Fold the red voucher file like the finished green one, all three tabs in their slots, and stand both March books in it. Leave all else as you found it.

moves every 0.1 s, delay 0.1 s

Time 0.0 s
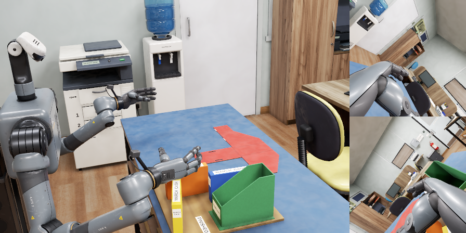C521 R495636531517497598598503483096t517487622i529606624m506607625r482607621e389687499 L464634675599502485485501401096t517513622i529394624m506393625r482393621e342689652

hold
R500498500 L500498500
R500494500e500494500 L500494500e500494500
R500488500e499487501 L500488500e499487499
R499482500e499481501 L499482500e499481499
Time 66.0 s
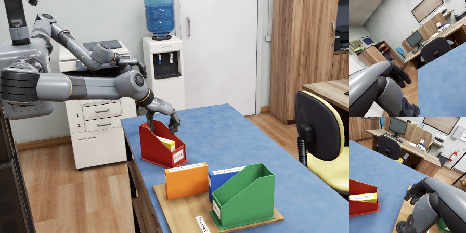C521 R480629567491597523598505520050t517514623i527580625m506580625r484580621e395566487 L448622711530594517419535452051t517487624i527419625m506419625r484419621e338557733

R504502468499519498500
R510504463499525498500
R519505465499530499500
R528507472499531499500e523485504
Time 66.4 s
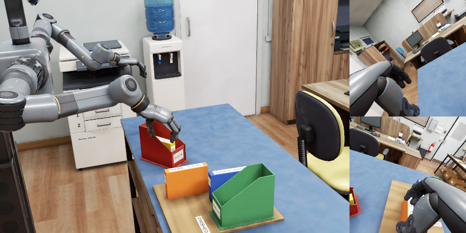C521 R482630552502597524599501488050t517514623i527580625m506580625r484580621e386579484 L448622712530594517419535452051t517487624i527419625m506419625r484419621e338557734

R532505482499527499500e532474507
R530503488499523499500e532490509
R527501492500521499500e528518508
R527502493500521499500e529538511
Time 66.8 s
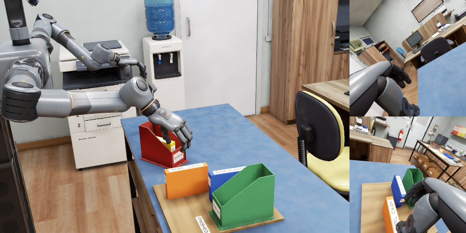C521 R495633542512597521586500449050t517514623i527580625m506580625r484580621e398574487 L448622712530594517419535452051t517487624i527419625m506419625r484419621e338557733

R534505490500525500500e536548519
R542506490500530500500e546545530
R547508491500532500500
R546509492500532500500
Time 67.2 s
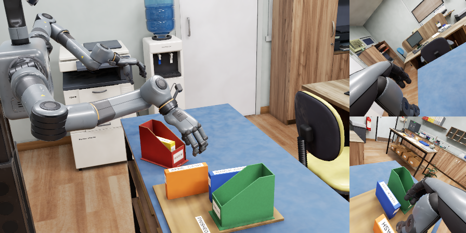C521 R510635538519597515561500420050t517513623i527580625m506580625r484580621e413591495 L448622711530594518419535452051t517487624i527419625m506419625r484419621e338557733

R537513493499527500500
R527518494499520499500
R516526495500512499500
R507528496500506499500
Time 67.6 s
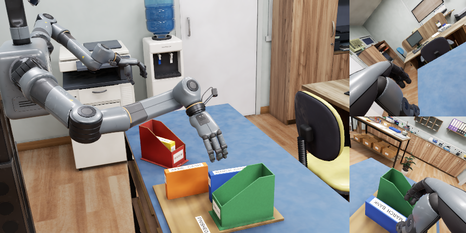C521 R527641536523597506525500403050t517513623i527580625m506580625r484580621e430601513 L448622712530594517419535452051t517487624i527419625m506419625r484419621e338557733

R502517497
R500505499
hold
hold
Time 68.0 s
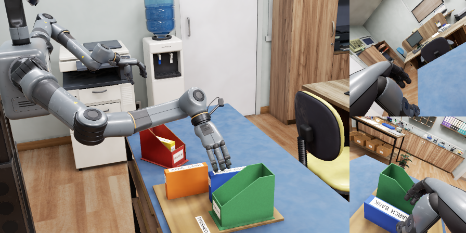C521 R529649534524597504520499402050t517513623i527580625m506580625r484580621e431604516 L448622711530594517419535452051t517487624i527419625m506419625r484419621e338557733

hold
hold
R500500499
R500500498
hold
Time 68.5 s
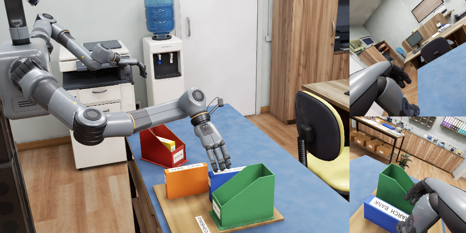C521 R529648534524597504520499402050t517513623i527580625m506580625r484580621e431604516 L448622711530594517419535452051t517487624i527419625m506419625r484419621e338557733

hold
R500507501
R501514502500501500500t500501500i500499500m500499500r500499500
R502516501
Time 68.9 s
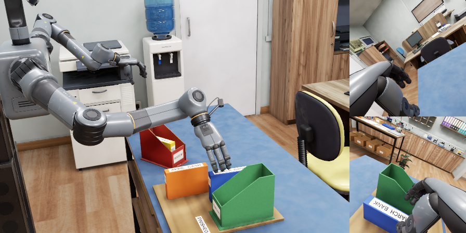C521 R529649534524597504520499402050t517513623i527580625m506580625r484580621e431605516 L448622711530594517419535452051t517487624i527419625m506419625r484419621e338557733

R502515501e501502503
R500515500
R499513500
R499509500
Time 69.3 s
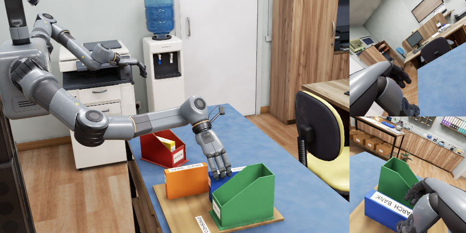C521 R529656534524597504519499402048t517514623i526579625m506579625r485579621e431606518 L448622712530594517419535452051t517487624i527419625m506419625r484419621e338557733

hold
hold
Rt500503500i500497500m500497500r500497500
Rt500505500i500495500m500495500r500495500
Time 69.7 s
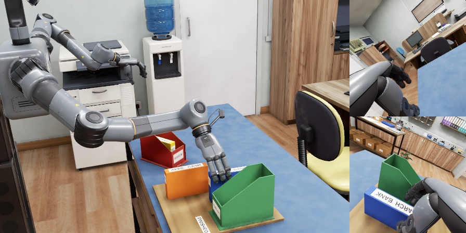C521 R529659535524597504519499402048t517514623i526579625m506579625r485579621e431607518 L448622712530594517419535452051t517487624i527419625m506419625r484419621e338557733

Ri500495500m500495500r500495500
Rt500504500i500495500m500495500r500494500
Rt500504500i499495500m500495500r501494500
Ri499495500m500495500r501494500
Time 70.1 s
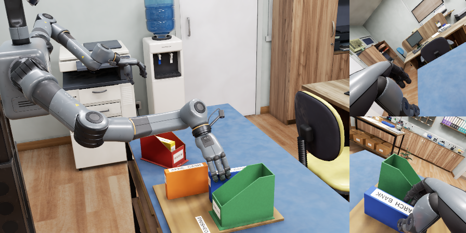C521 R529659534524597504519499402036t517520623i526572625m506572625r485572621e431607518 L448622711530594517419535452051t517487624i527419625m506419625r484419621e338557733

Rt500504500i499495500m500495500r501494500
Rt500504500i499494500m500495500r501494500
Rt500504500i499494500m500495500r501494499
Rt500499500i499494500m500495500r500499499
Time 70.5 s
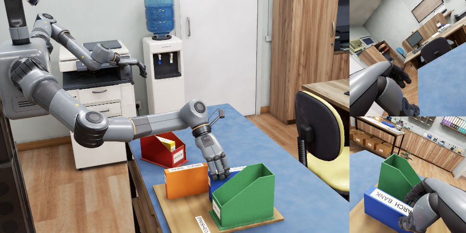C521 R529659534524597504519499402026t517523624i525566625m506566625r486565622e431607518 L448622711530594517419535452051t517487624i527419625m506419625r484419621e338557733

Rt500501500i500498500m500499500r500499499
Rt501517496i499492497m500497498r500498499
R500500500t503533489i499484494m500494497r500497499
Rt504541482i498478490m500490495r500495499
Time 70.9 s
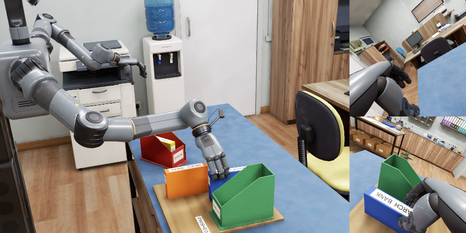C521 R529659534524597504519499402023t517524624i525564625m506564624r486564621e431607518 L448622711530594517419535452051t517487624i527419625m506419625r484419621e338557733

Rt504539483i498477490m500489495
Rt505539483i498476490m500488495
Rr500494498
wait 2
R499488500501500497500
R499475500501500495500
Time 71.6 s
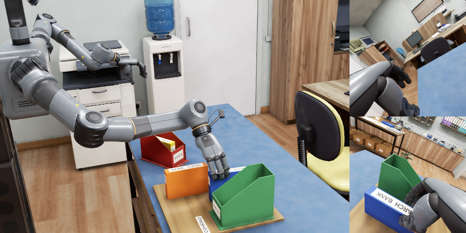C521 R529659534524597504519499402022t517526623i525564625m506564624r486564621e431607518 L448622711530594517419535452051t517487624i527419625m506419625r484419621e338557733

R499463499501500495500
R499456500
R499453501500500499500e503483493
R499455502500499499500e504482494
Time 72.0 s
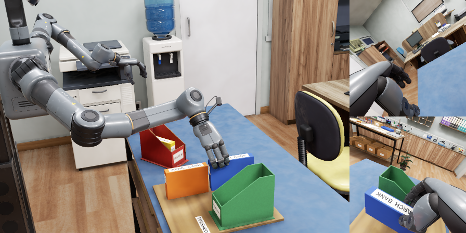C521 R529645534529595506519500402022t517526623i525564625m506564624r486563620e429604514 L448622711530594517419535452051t517487624i527419625m506419625r484419621e338557733

R496459506500495500500e501485493
R493463511500491500500e499487492
R489472517500486500500e494490489
R487479523500481499500e490491486
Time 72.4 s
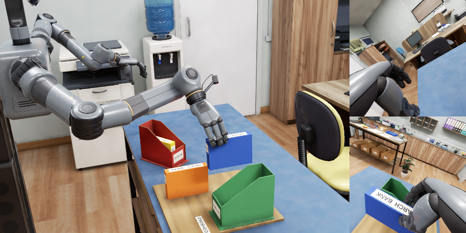C521 R528627537529595507526500403022t517526623i525564625m506564624r486563620e430597511 L448622712530594517419535452051t517487624i527419625m506419625r484419621e338557733

R483486529500475500500
R480489533500471500500
R480492535500471500500
R481492534500472500500
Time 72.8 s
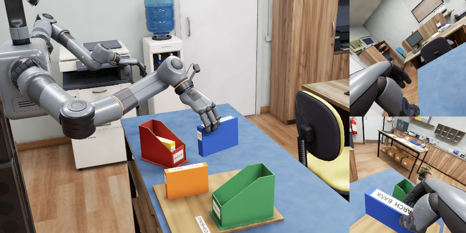C521 R520621549525595517558499418022t517526623i525564625m506564624r486563620e425594504 L448622711530594517419535452051t517487624i527419625m506419625r484419621e338557733

R481493533501472500500
R481495533501471500500
R481495535501470500500e491494492
R480496537501470500500e495493495
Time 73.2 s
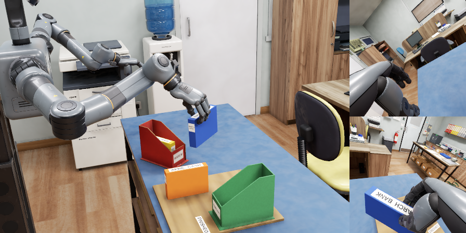C521 R512618564515596525587499450022t517526623i525564625m506564624r486563620e420592500 L448622712530594517419535452051t517487624i527419625m506419625r484419621e338557733

R480498536500471500500
R482499535500471500500
R482499535501471501500
R481498537501470501500
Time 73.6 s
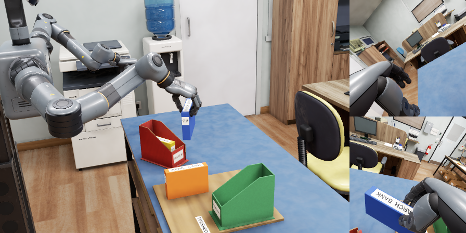C521 R502618580503596529600499493022t517526623i525564625m506564624r486563620e419590499 L448622712530594517419535452051t517487624i527419625m506419625r484419621e338557733

R481498536501470500500
R482499535501471500500
R481500537501471501500
R481499538500470501500
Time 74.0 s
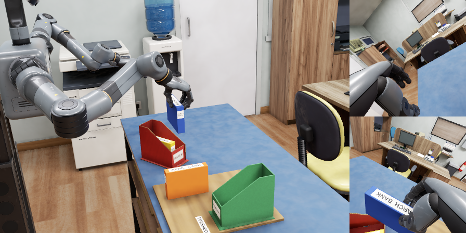C521 R493618596489596527593500537022t517526623i525564625m506564624r486563620e422592502 L448622711530594517419535452051t517487624i527419625m506419625r484419621e338557733

R481499537500470500500
R483499533501473500500
R489499520501484500500
R496498506
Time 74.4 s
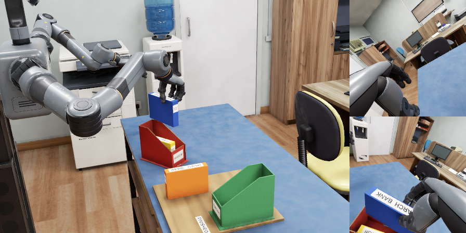C521 R485618611478596520569500573022t517526623i525564625m506564624r486563620e430595510 L448622712530594517419535452051t517487624i527419625m506419625r484419621e338557733

hold
hold
R500499499500500501500
hold
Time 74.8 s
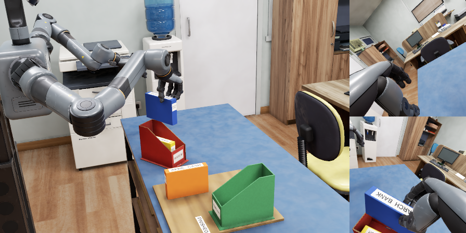C521 R484618613478596519565500576022t517526623i525564625m506564624r486563620e431595511 L448622711530594517419535452051t517487624i527419625m506419625r484419621e338557733

R501507502500498500500
R502521504499495498500
R501533504499495498500
R501539502499497499500
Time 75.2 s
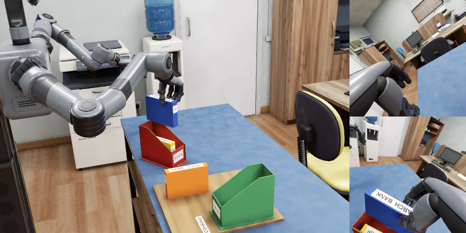C521 R484622613478596518562500578022t517526623i525564625m506564624r486563620e431597512 L448622712530594517419535452051t517487624i527419625m506419625r484419621e338557733

R500541500
R499541500500500499500
R497537500499500497500
R494532500497500496500
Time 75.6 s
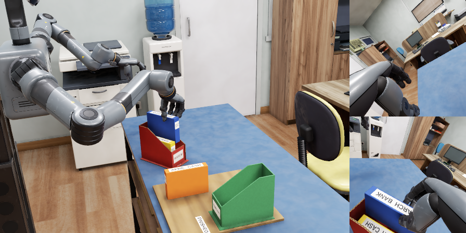C521 R485640614479596516560500580022t517526623i525564625m506564624r486563620e429603513 L448622712530594517419535452051t517487624i527419625m506419625r484419621e338557733

R494526499496500495500
R495521499496500495500
R496517500
R498513500e499502500
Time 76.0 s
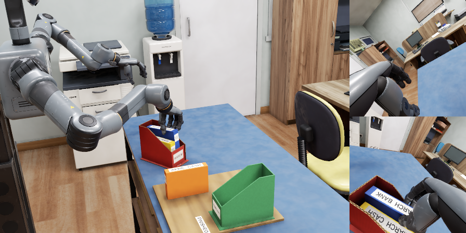C521 R483653613486598511560500580022t517526623i525564625m506564624r486563620e426608513 L448622712530594517419535452051t517487624i527419625m506419625r484419621e338557733

R500508499
R500503500
hold
R500501500500500500500
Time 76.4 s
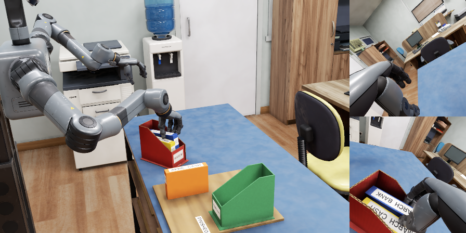C521 R482656613486599510560500580022t517526623i525564625m506564624r486563620e426609513 L448622711530594517419535452051t517487624i527419625m506419625r484419621e338557733

hold
hold
R499502499t502521494i499487496m500494498r500497499
R499502498t501500500i500499500m500499500r500499500
Rt500499500i500501500m500501500r500501500
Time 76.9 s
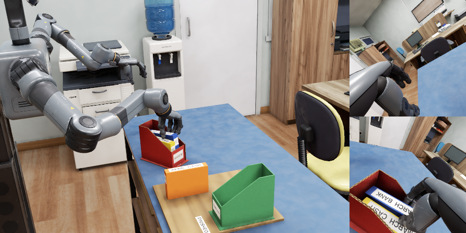C521 R482656613487599510560500580022t517526623i525565625m506564624r486563620e426609513 L448622712530594517419535452051t517487624i527419625m506419625r484419621e338557733

R499501499t500499500i500501500m500502500r500502500
R498493499t500498500i500501500m500502500r500503500
R499483499t500497500i500502500m500502500r500503500
R500474500t500496500i501506500m500505500r500505500
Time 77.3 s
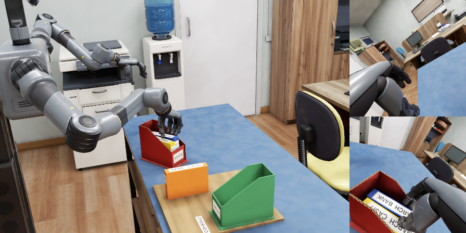C521 R482654613486599510560500580027t518523623i525567625m506567625r486566621e426608513 L448622712530594517419535452051t517487624i527419625m506419625r484419621e338557733

R499469500t499499500i500503499m500503500r500503500
R497463499t499495500i501507499m500507500r499508500
R493460497t500499500i500502500m500503500r500503500
R489460494t500494500i501507500m500507500r499507500
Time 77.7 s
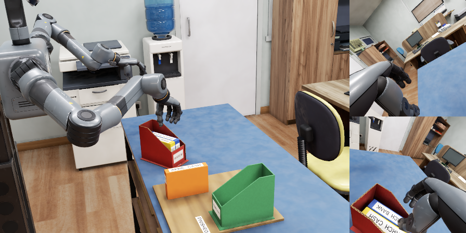C521 R481640613487599510560500580037t517519623i526573625m506573625r485573621e427603511 L448622712530594517419535452051t517487624i527419625m506419625r484419621e338557733

R483462491t500490500i501510500m500510500r499511500
R474462486t500489500i501511500m500512500r499512500
R469465484
R478479489
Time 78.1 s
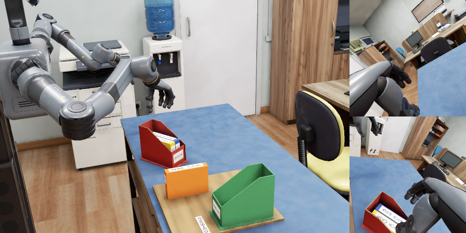C521 R472623608487599510560500580058t517510623i527584625m506584625r484584621e425595505 L448622712530594517419535452051t517487624i527419625m506419625r484419621e338557733

R492493496
Ri500501500
hold
hold
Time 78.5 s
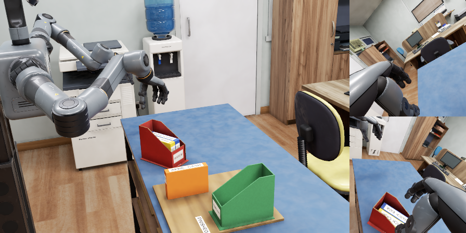C521 R469619606486599510560500580062t517507623i527586625m506586625r484586621e422591502 L448622711530594517419535452051t517487624i527419625m506419625r484419621e338557733

hold
hold
hold
hold
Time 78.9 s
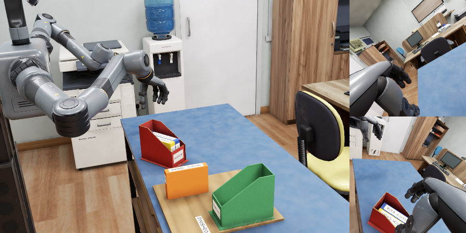C521 R469619606486599510560500580062t517507623i527586625m506586625r484586621e423591502 L448622711530594517419535452051t517487624i527419625m506419625r484419621e338557733

hold
hold
hold
hold
